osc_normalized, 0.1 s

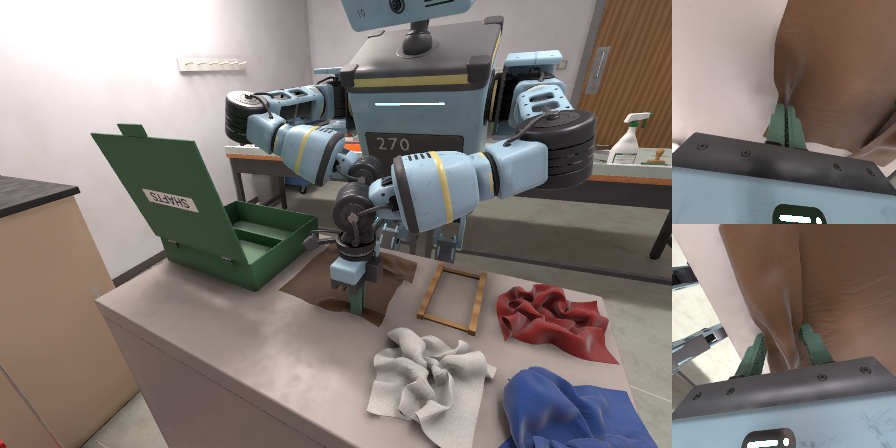R 355 -27 16, -1 0 -100, 100 -1 -1, 49. L 524 25 13, 0 0 -100, -100 1 0, 2. Base. Camera 946 226 420, -78 -44 -44, -47 88 -5

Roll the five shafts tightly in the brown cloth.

[0.002, -0.001, 0.000, -0.003, -0.004, 0.000, 0.28, 0.000, 0.000, 0.000, 0.000, 0.000, 0.000, 0.91, 0.000, 0.000, 0.000]
